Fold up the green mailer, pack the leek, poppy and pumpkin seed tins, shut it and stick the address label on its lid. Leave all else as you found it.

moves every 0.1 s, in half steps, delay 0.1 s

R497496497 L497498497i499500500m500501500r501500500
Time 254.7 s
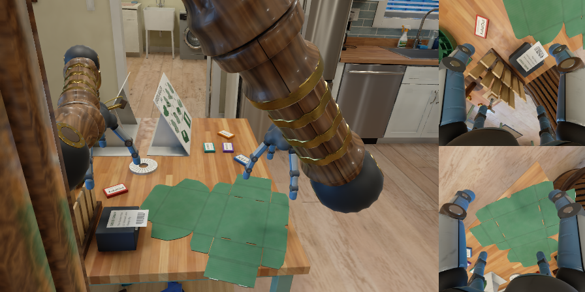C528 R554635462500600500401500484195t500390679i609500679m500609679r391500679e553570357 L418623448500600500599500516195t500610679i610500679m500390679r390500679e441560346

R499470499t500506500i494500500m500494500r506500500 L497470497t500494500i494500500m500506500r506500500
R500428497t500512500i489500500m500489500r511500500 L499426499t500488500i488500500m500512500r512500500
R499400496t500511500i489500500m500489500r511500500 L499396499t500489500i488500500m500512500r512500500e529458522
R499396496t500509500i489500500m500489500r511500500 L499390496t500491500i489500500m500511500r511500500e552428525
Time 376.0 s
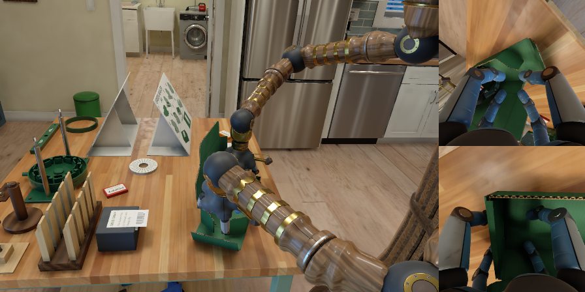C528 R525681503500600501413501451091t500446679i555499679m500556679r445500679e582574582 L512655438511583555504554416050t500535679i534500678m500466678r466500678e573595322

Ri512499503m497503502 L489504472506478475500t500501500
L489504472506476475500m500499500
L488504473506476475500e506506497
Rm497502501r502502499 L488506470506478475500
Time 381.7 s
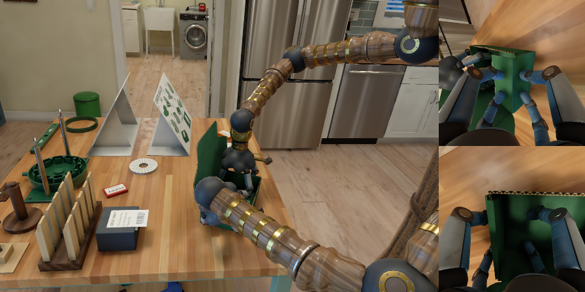C528 R525681503500600501413500450091t500445679i555499679m500556679r445500679e582574582 L514667453519573566553548430054t500537679i537500679m500463678r460502680e573605333

Rm502490500 L507508516476500512500r506499498
L505508517473500512500i499500500r506498498
L504508516472500511500
L501510516470500509500r505497499
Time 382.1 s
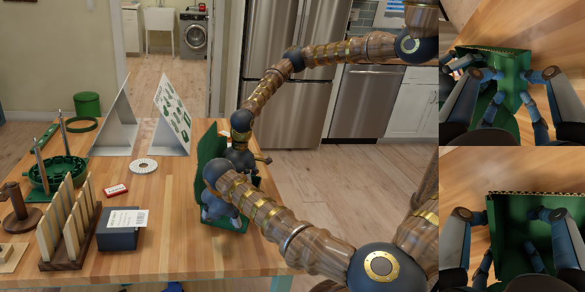C528 R525681503500600501413500450091t500445679i555499679m500556679r445500679e582574582 L514668454512585551550539423055t500538679i537499679m500463678r462503679e568599334

Ri508510503m502489500 L500514514470500509500t500499501r505496499e453458540
L498514513470500509500t500498500i499501499r504495499e453458546
L498514513470500507500t500498500e455462554
L497516511469500505500r502494499
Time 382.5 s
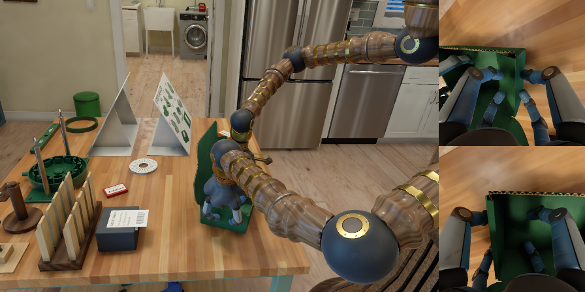C528 R525681503500600501413500450091t500445679i555499679m500556679r445500679e582574582 L514670456506595530548524416055t500537679i537499679m500463678r465503678e558589341

Rm503488500 L496516513467500504500r501494500
L494516511467500501500i499501500
L497512508476500501500r500494500
Rm503488499 L498508507487500501500t500498499i499501500r500495500
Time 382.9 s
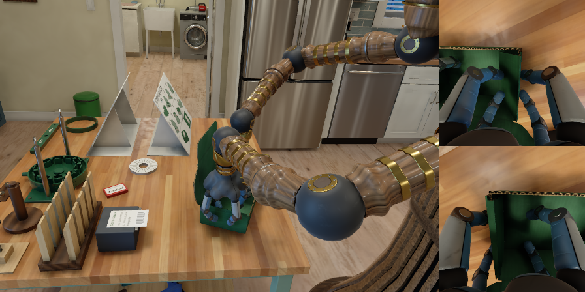C528 R525681503500600501413500450091t500445679i556499679m500556679r445500679e582574582 L513673457504600507548505413055t500537680i537500679m501463678r465501678e549582356

Rr502503500 L500504503m499500501r500494500
Lr500494500
Ri507510502 Lm499501501
Lt500497499r500495500
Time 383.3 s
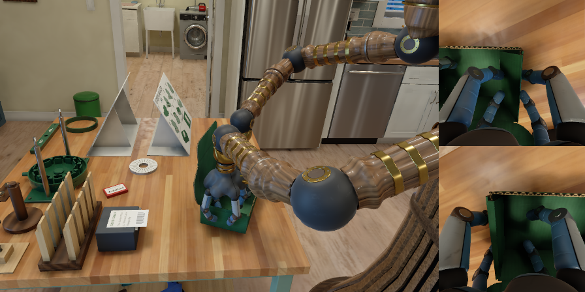C528 R525681503501600501413501450086t500445679i555500679m501551678r445501679e582574582 L512674457503600504548502413055t500537679i536500679m501463679r464500679e548581360

L499502501t500488495i485500494m499516493r515499494
Rm501494500 L496504499499502499500t500479490i472499486m499529485r529500486
Rm501495500r502502499 L494506497496502496500t500473486i465500480m499536479r538500478
Rm501496500 L496504499496500496500i477501487m499523487
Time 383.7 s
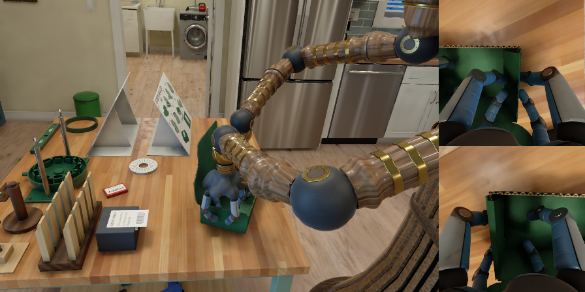C528 R525681503500600501414501450086t500445679i555500678m501551678r445500679e582574582 L512674456504600503548501412032t500530676i522498672m502478673r472502675e548581360

Rm501497500 L496504499496500496500t500479489i485505492m496515492r527496484
Rm501497501r503502500 L496502499496500496500t500482490i489507495m494511495r522494487
Ri507509503m501498501 L496502499496500496500i488507494
Rm501499502 L494504497496500496500i488508492r519493488
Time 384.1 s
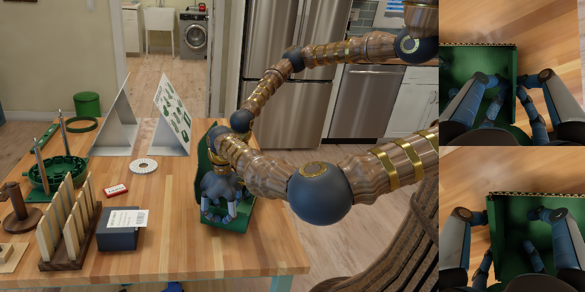C528 R525681503501600501414501450086t500445679i555501678m501551678r445500679e582574581 L511675455507600499548496412016t500522673i516498670m504485670r483504671e547581363

R511512500i507509504r503501500 L494504497i487508492m493510494
R520480503m501500502 Li487508492r517493489
R523450500i507506503m500498501 Li487508492m492509495
R517426497i499496500m499502500r499499500e489452508 Li487509492
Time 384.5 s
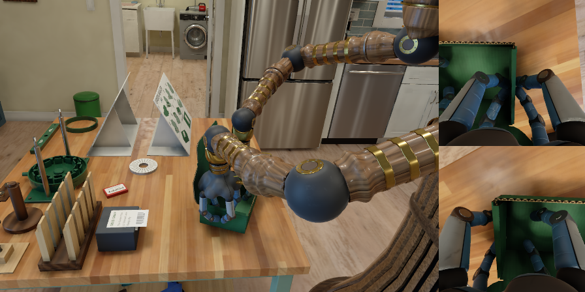C528 R528678504502600503413503450087t500446679i561509682m501552680r447501679e582573582 L510675455509600498548494412013t500519672i516499670m504486670r484504670e547581364

R516420496i495492497m499503499r498499500 Lr516493489
R513420496i494492497 Li487510492m491509495r516492489
R509442497
R504476499 Li487511492r517492489
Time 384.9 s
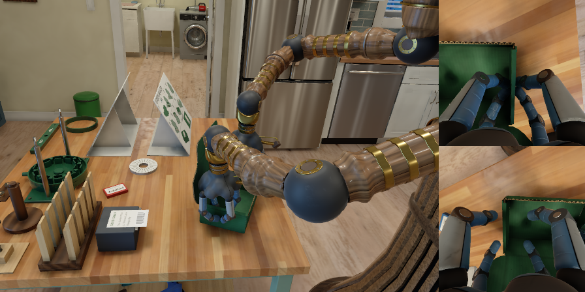C528 R530662503501600505413504450089t500446679i556501679m500554679r446501679e582563585 L510675455508600498548494412013t500519672i515499671m503486670r484503670e547581364

Lm491508495
R501500499 Li487512492m490508495
Li487513491
Lr517491488
Lt500488492m489508495
